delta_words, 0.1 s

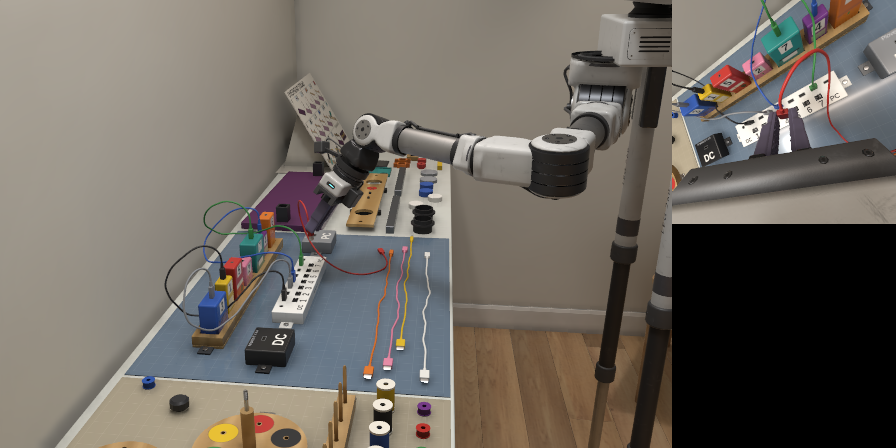R -52 481 1306, -53 84 6, 39 18 90, 14. Base. Camera 1381, -1 34 94, 100 2 0

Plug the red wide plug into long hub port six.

R left 18 down 20 away 27 tipaway 7 ccw 7 tipleft 6 close 14 B500500500
